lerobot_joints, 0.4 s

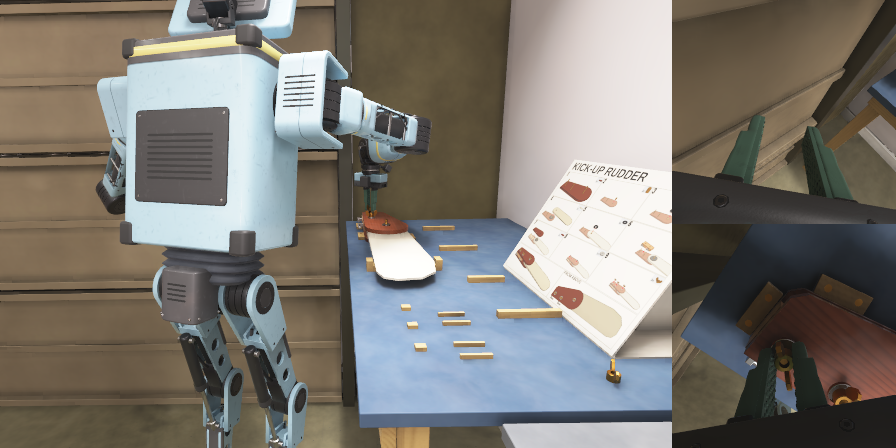R joints 85 33 -86 76 -101 82 61, 542 -214 71, 0 1 -100, -29 -96 -1, 16. L joints 20 43 -18 134 -147 66 21, 451 216 168, 75 -35 -57, -42 -91 0, 35. Torso joints 506. Base. Camera -860 -624 348, 91 35 -23, 36 -93 -2
{"right_j1.pos": 85.4, "right_j2.pos": 32.6, "right_j3.pos": -86.3, "right_j4.pos": 76.0, "right_j5.pos": -100.8, "right_j6.pos": 82.2, "right_j7.pos": 60.6, "right_grip.pos": 14, "left_j1.pos": 20.4, "left_j2.pos": 43.5, "left_j3.pos": -18.1, "left_j4.pos": 134.2, "left_j5.pos": -147.2, "left_j6.pos": 65.8, "left_j7.pos": 20.7, "left_grip.pos": 32, "t1.pos": 506.3, "forward.pos": 0.0, "left.pos": 0.0, "turn_left.pos": 0.0}

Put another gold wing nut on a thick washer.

{"right_j1.pos": 84.4, "right_j2.pos": 32.5, "right_j3.pos": -85.5, "right_j4.pos": 75.8, "right_j5.pos": -101.8, "right_j6.pos": 82.0, "right_j7.pos": 74.4, "right_grip.pos": 0, "left_j1.pos": 20.6, "left_j2.pos": 43.4, "left_j3.pos": -18.2, "left_j4.pos": 134.2, "left_j5.pos": -147.2, "left_j6.pos": 65.9, "left_j7.pos": 20.7, "left_grip.pos": 32, "t1.pos": 506.2, "forward.pos": 0.0, "left.pos": -0.1, "turn_left.pos": 0.0}
